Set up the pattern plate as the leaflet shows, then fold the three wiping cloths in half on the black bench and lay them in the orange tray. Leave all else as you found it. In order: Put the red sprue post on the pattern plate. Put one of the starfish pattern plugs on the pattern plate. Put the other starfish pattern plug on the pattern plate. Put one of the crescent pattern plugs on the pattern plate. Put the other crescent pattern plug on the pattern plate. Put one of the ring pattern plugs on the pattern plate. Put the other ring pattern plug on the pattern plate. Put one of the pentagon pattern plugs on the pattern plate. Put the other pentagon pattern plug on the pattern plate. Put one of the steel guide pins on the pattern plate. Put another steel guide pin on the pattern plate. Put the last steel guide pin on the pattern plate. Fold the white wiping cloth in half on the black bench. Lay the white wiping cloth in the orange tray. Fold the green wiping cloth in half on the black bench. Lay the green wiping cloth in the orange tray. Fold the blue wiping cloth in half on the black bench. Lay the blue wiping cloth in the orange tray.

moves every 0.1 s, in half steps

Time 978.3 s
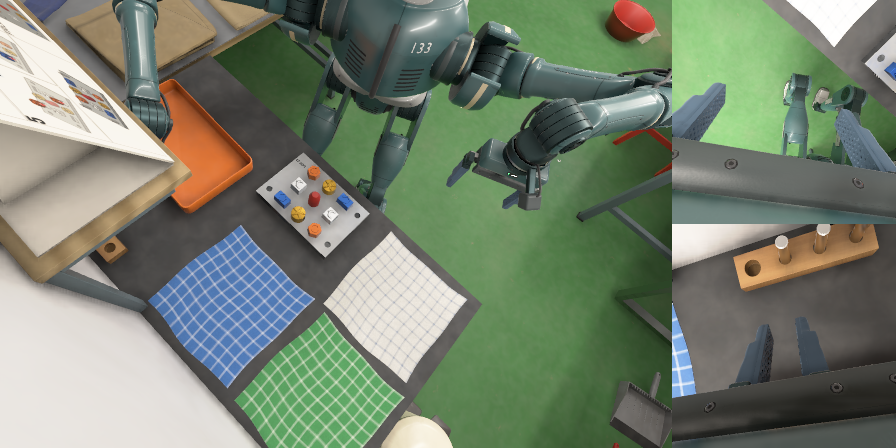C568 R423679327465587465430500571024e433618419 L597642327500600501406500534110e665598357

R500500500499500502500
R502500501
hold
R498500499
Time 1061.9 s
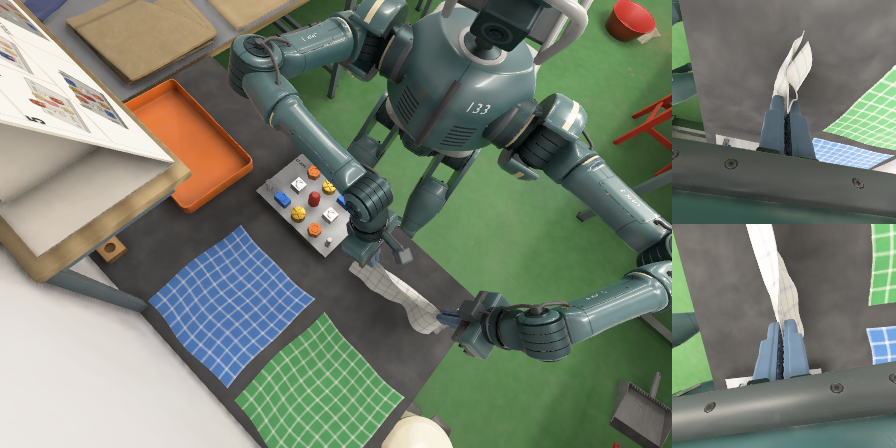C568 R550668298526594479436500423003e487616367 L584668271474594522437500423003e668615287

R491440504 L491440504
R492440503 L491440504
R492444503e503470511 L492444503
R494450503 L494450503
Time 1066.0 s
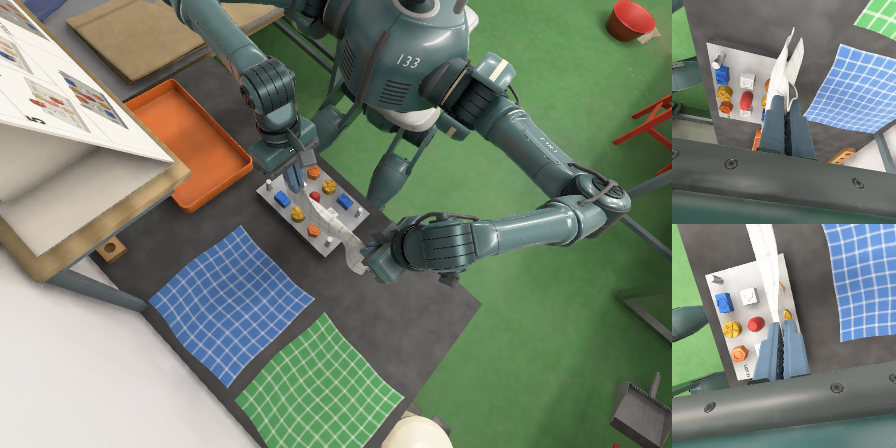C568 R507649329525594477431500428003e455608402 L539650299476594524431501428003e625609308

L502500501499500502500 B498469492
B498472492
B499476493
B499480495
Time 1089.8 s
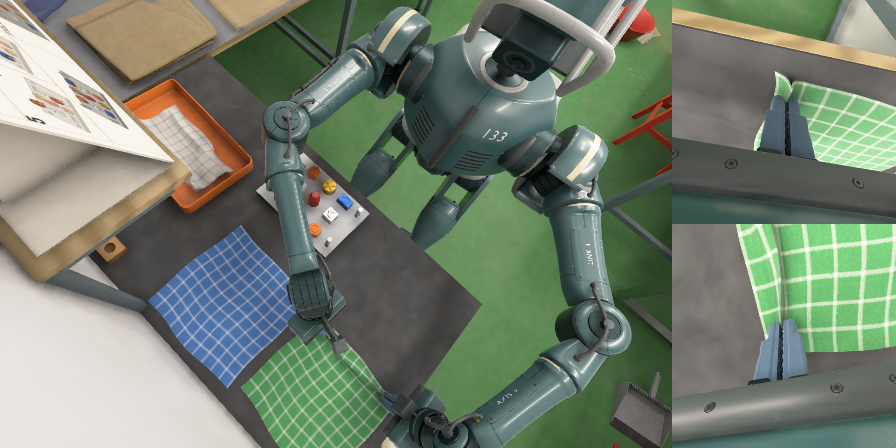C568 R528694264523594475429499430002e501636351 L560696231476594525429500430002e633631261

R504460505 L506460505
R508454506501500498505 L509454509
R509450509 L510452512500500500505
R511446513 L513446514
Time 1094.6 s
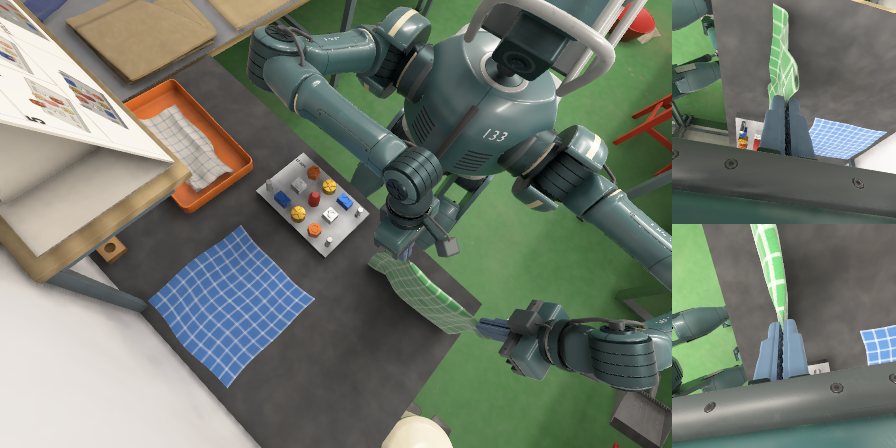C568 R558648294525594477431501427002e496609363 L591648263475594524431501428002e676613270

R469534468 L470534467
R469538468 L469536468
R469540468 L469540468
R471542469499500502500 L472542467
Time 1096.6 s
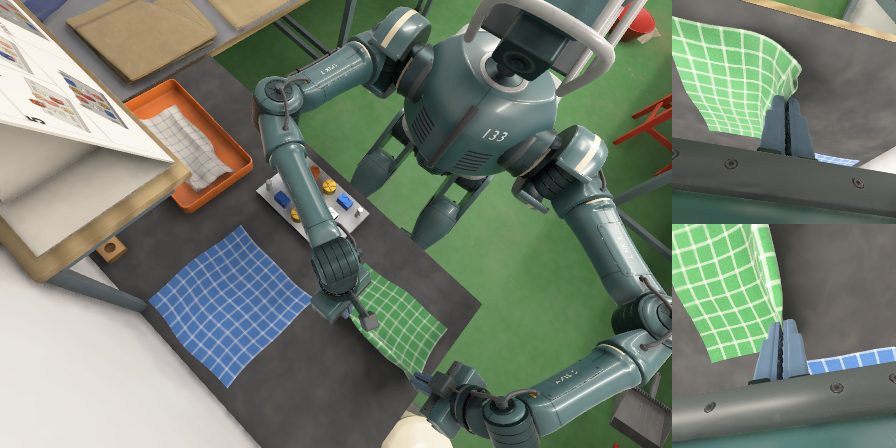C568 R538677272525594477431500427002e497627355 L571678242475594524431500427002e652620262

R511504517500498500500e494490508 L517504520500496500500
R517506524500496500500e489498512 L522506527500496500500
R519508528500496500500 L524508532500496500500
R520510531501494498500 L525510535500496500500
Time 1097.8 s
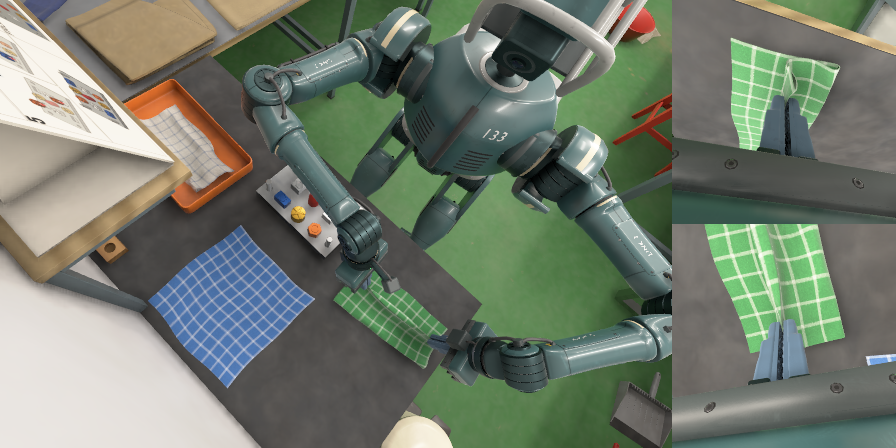C568 R550686289526594478436500423002e491628361 L585687260473594522436500423002e672624266

R510524512 L508522511
R504522505 L504522505
R502516501 L501516503
R500510500 L500510500
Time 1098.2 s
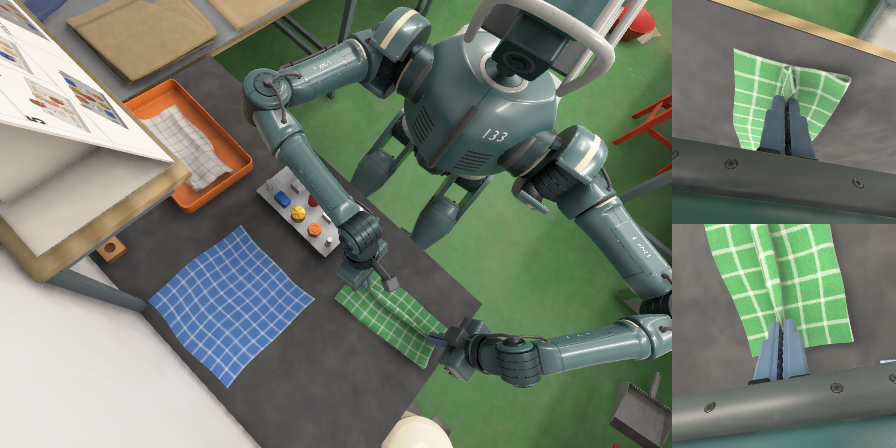C568 R551690290526594479436501424002e491630362 L586691261473594522436500423002e673625266

hold
L500502500
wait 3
R500502500 L500502500
R498506499 L500506500
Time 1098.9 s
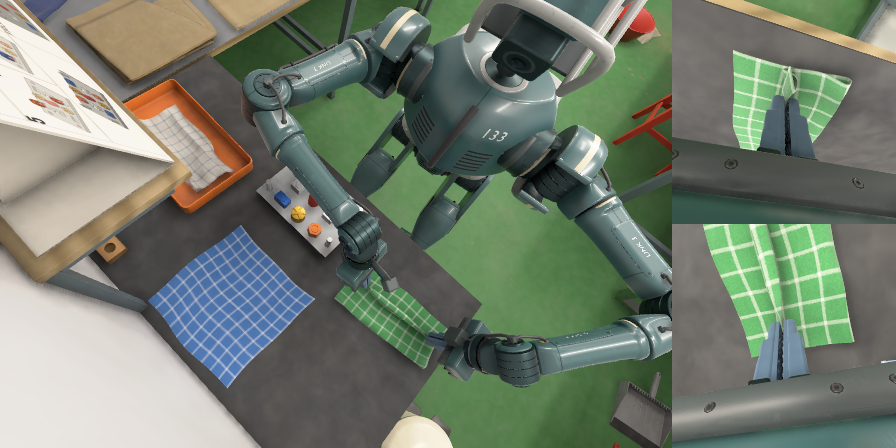C568 R551690290526594479436500424002e491630362 L586691261473594522436500423002e673626266

R498514499 L500512500
R498518499 L499518497e496500498
R499518497 L499518497e496500498
R499516497 L498514499e498500499
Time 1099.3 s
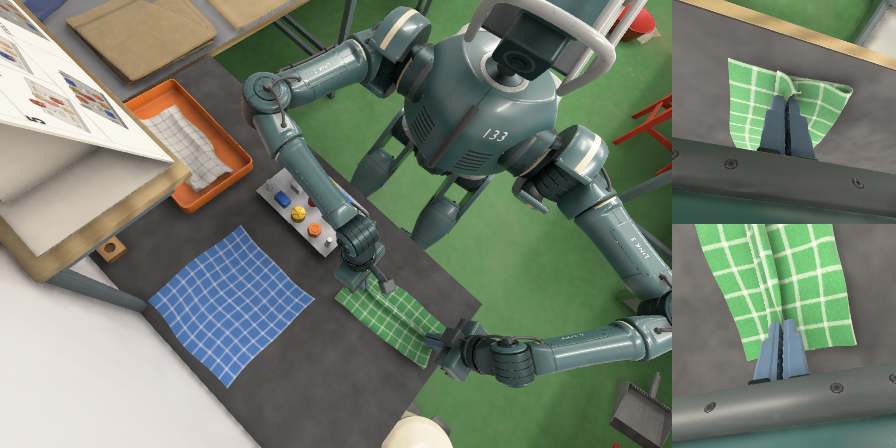C568 R551694290526594479436501424002e491632361 L586695261473594522436500423002e672626266

R500514500 L500514500
R497514501 L500510500
R500506500 L500508500
R500504500
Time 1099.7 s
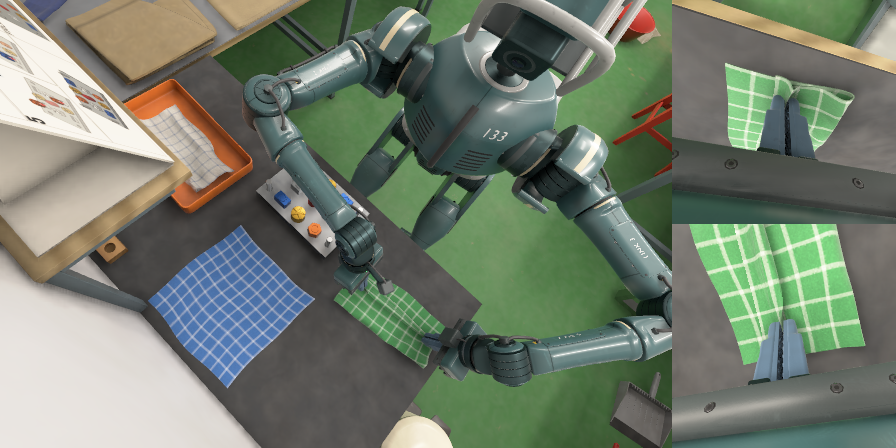C568 R551696290526594478436500423002e491633361 L586696261473594522436499423002e672626266

hold
hold
R502504501500500500510 L502508501501500498510
R503506504500500500508 L504508505
R504506505 L504508505
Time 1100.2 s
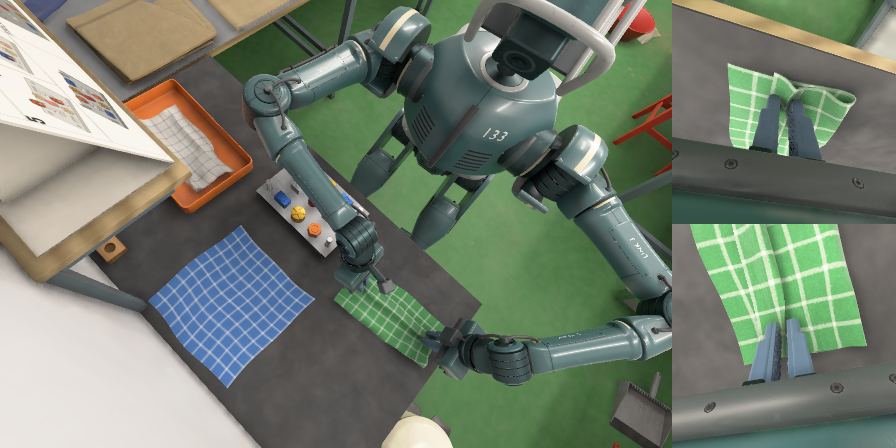C568 R551696290526594478436500424011e491633361 L587696262473594522436500423012e672626266

R503506504502500501503 L504508502500500500506
R504506505 L506508505
R505506507503500499509 L504508505500500500506
L506508505
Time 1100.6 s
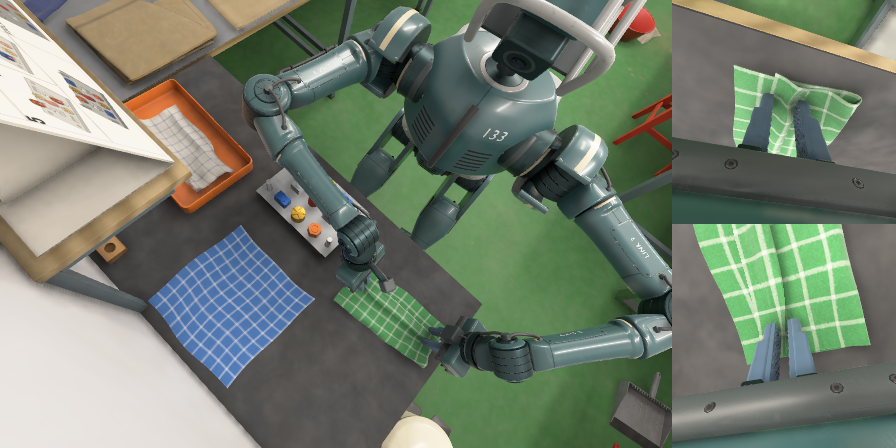C568 R551696291526594478436500424010e491633361 L587696263473594522436500424023e674627266

R504506505500500500513 L504508505501500498505
R505506507 L506508505501500498500
R505506507503498499515 L504508505500500500506
R504506505 L506508505
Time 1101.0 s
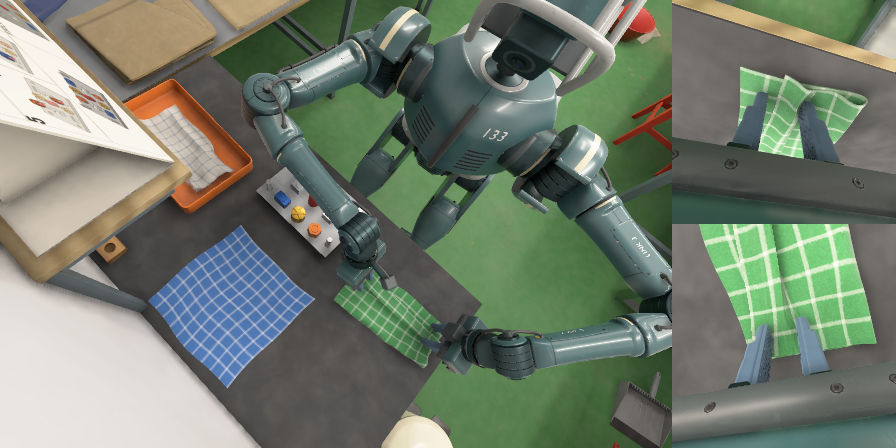C568 R552696292526594478436500423026e491633362 L588696264473594522436499424034e675627267

R504506505502500501505 L504508505501500498505
R506506505 L506506505
R504506505500500500504 L506508505503498499506
R505506507 L507508508
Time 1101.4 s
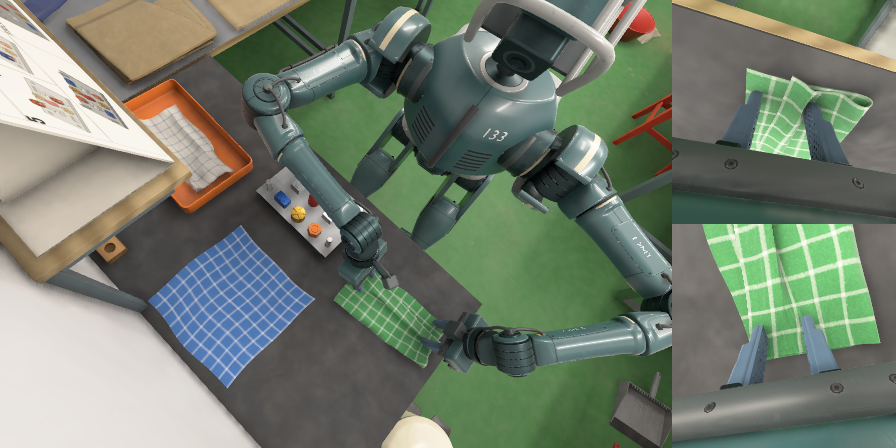C568 R553696292526594478436499423034e491633362 L589696265472594522436499423045e676627267

L506508505501500498500
R503506504 L504506505502500496497
R503506504 L505506503502500496500
L504506502
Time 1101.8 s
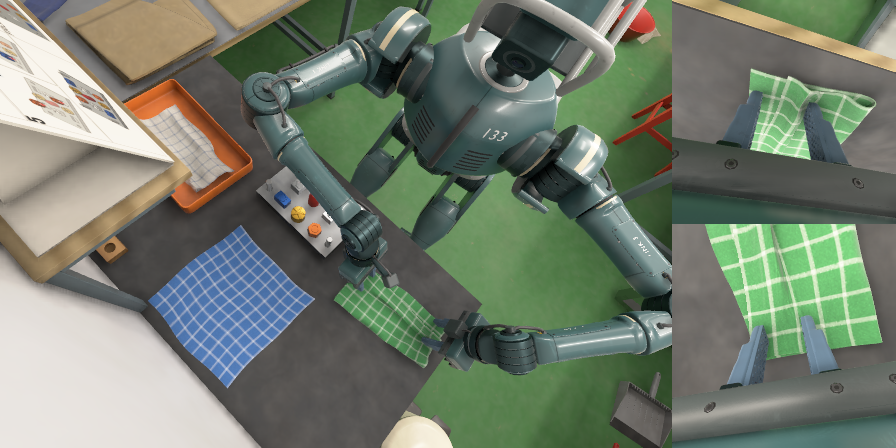C568 R553696293526594478436499423034e491633362 L589696265472594522436499423043e677627268

hold
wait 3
L504504502501500498503
L502498501
L501490498
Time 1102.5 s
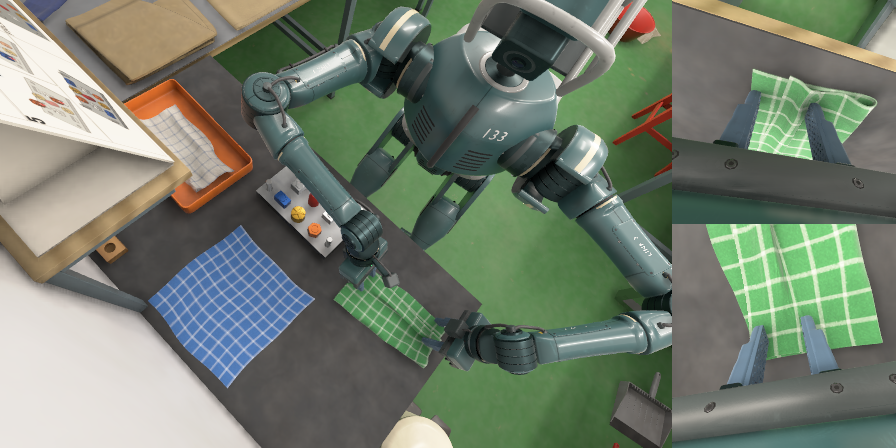C568 R553696293526594478436499423034e491633362 L590696265473594522436499423046e677627268

L497484494503500499495
L490488488
L487496486500500500495
L490504488
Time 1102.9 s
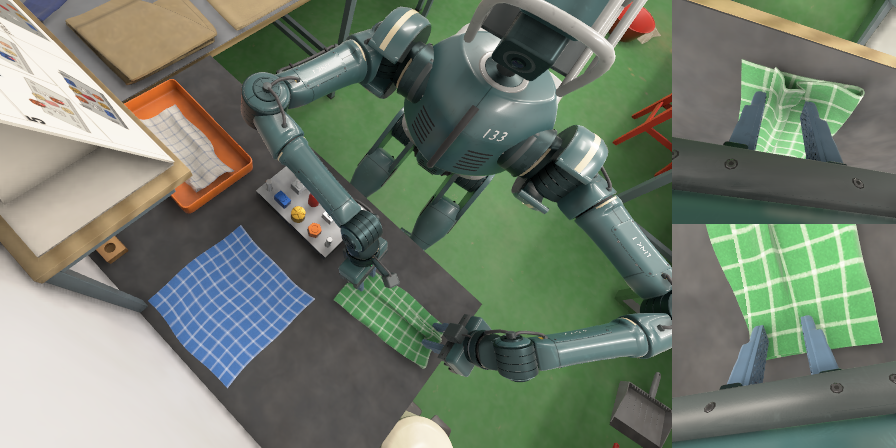C568 R553696293526594478436500423034e491633362 L588694263473594522436500423036e675626267

L494510490500500500495
L496512495
L498512499500500500495
L500510500
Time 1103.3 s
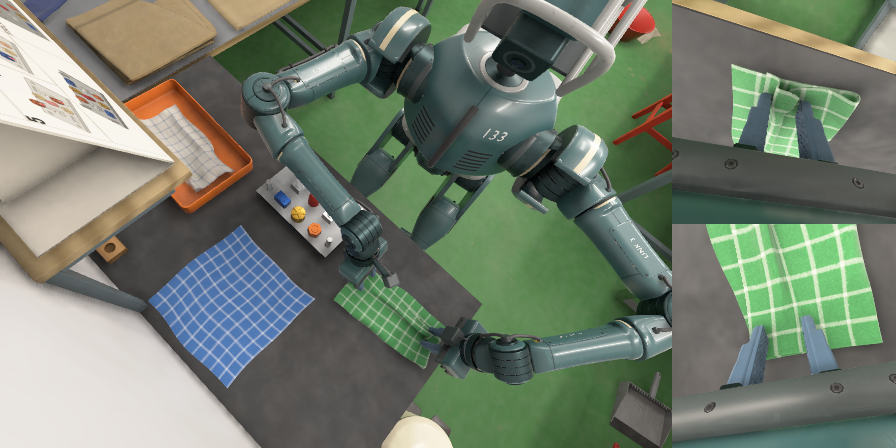C568 R553696293526594478436500423034e491633362 L587696262473594523436500423026e673627266

L500508500500500500495
hold
L500504500500500500495
hold
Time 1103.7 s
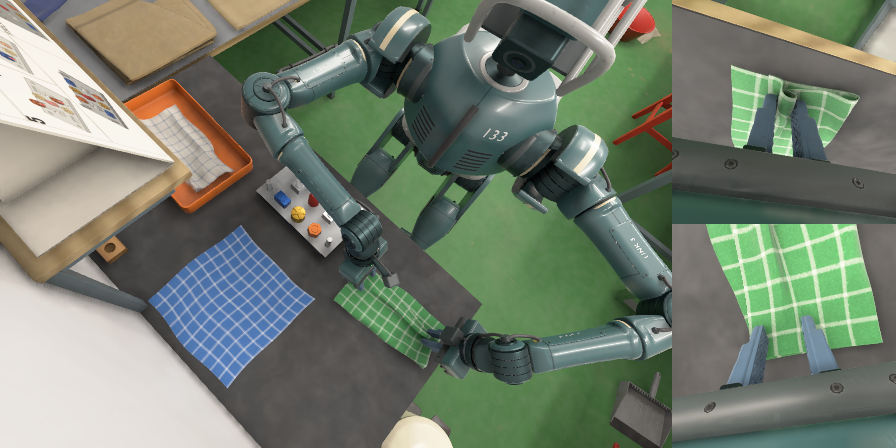C568 R553696293526594478436499423034e491633362 L587696262473594523436500423016e673627266

L500504500500500500495
hold
L500500500
L500494500
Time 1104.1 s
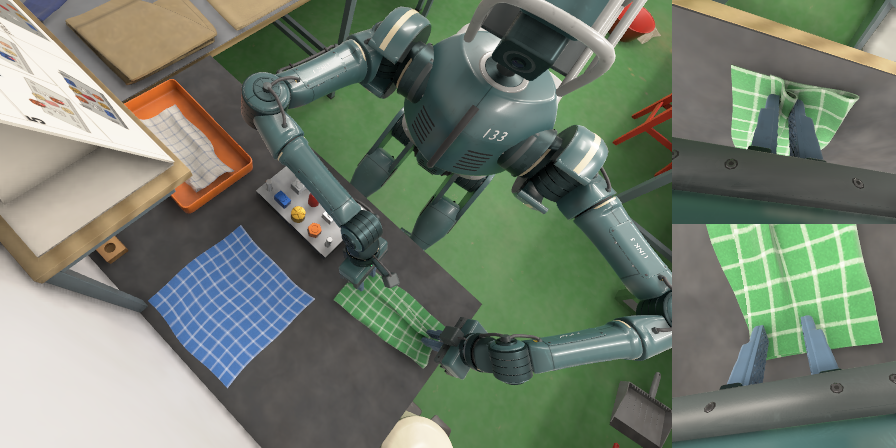C568 R553696293526594478436500423034e491633362 L587696262473594523436500423011e673627266

L500492500
L500494500
hold
hold
L500500500500500500497
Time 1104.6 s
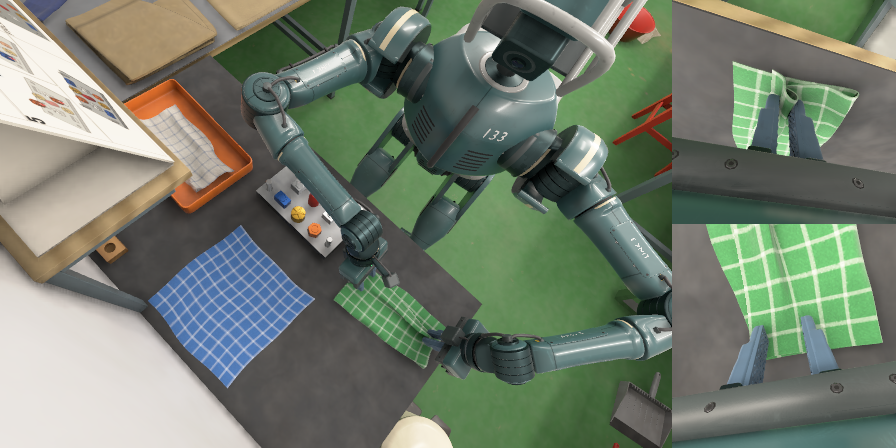C568 R553696293526594478436500423034e491633362 L587695262473594522436500423011e673627266

hold
L501500498500500500497
hold
L500500500500500500497
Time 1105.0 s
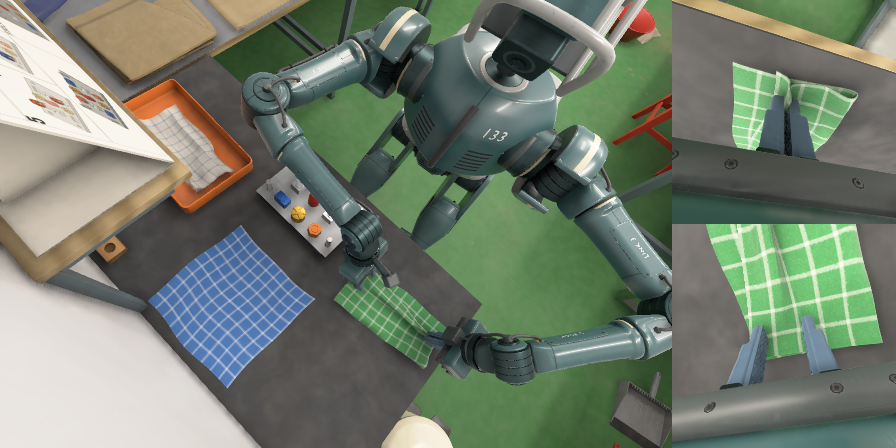C568 R553696293526594478436500423034e491633362 L587695262473594522436500423003e674627266

hold
hold
L500500500500500500505
hold
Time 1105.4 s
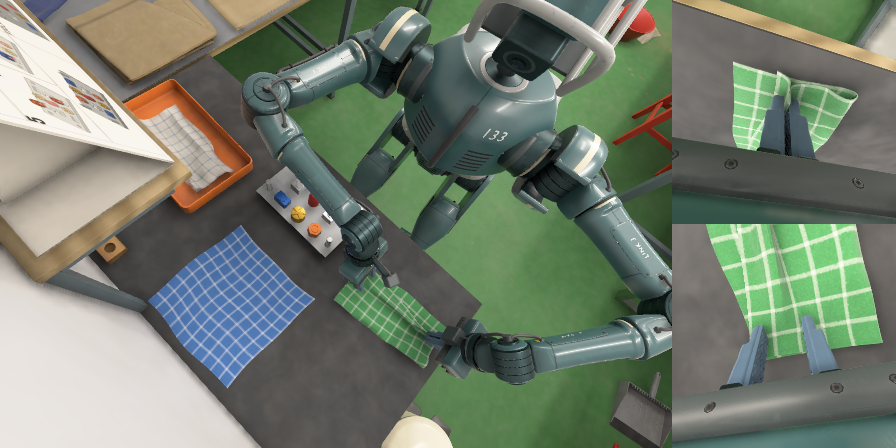C568 R553696293526594478436500423034e491633362 L587695262473594522436500423002e674627266

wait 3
L500500500
L501498503
L503494506
L505492507
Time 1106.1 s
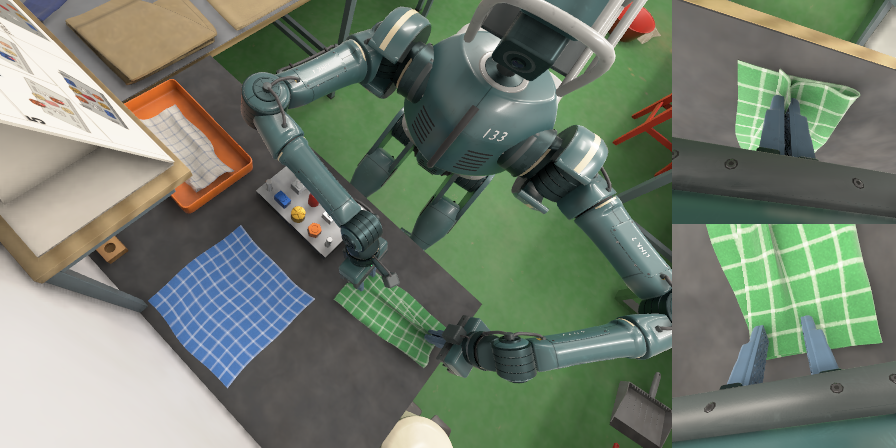C568 R553696293526594478436500423034e491633362 L588694263473594522436500423002e674627267

L507492508
L508496511
L506502510
L504508509
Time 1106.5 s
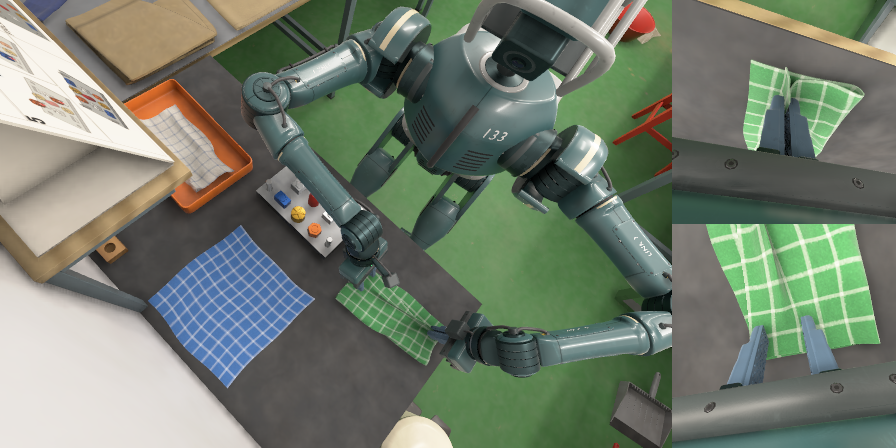C568 R553696293526594478436500423034e491633362 L589694265473594522436500423002e676627267

L503512506e502498501
L502512501e498496499
L499512497
L499512497
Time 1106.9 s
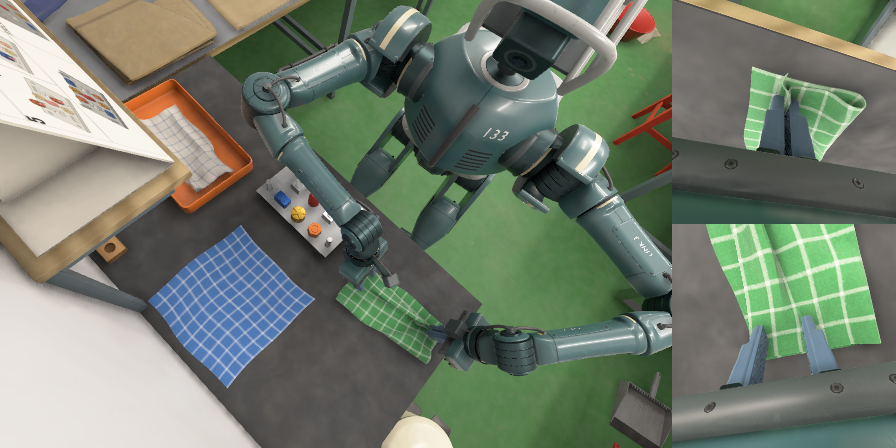C568 R553696293526594478436499423034e491632362 L589696265473594523436500423002e676626267

L498508499
L498508499
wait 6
L501502498502500496500
L501498498505500496500
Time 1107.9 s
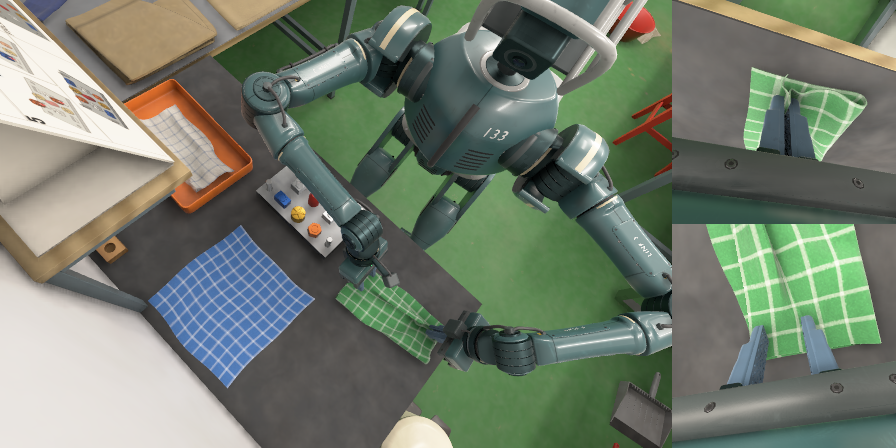C568 R553696293526594478436499423034e491632362 L589696265474594523436501423002e676627267

L500488500509500491500
L501478503513500489500
L501474503519500485500
L504478502523500482500
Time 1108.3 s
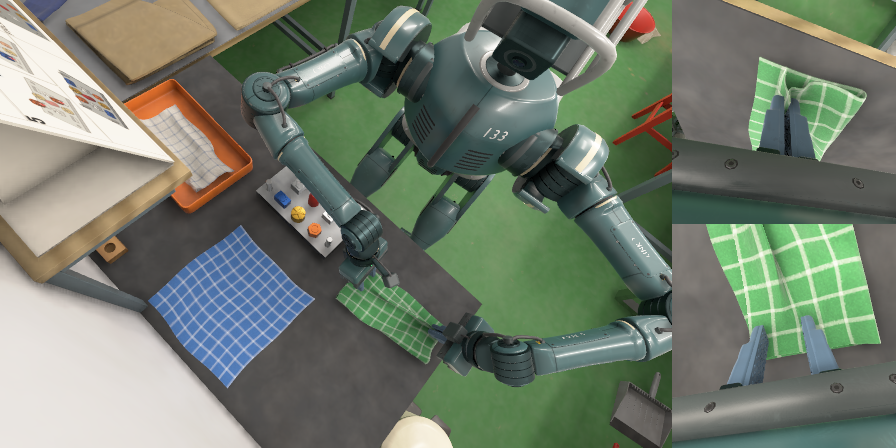C568 R553696293526594478436500423034e491632362 L590692266482593532437514424002e671625266

L504488505523500481500
L503498506523500481500
L503508504515500488500
L500514500507500495500
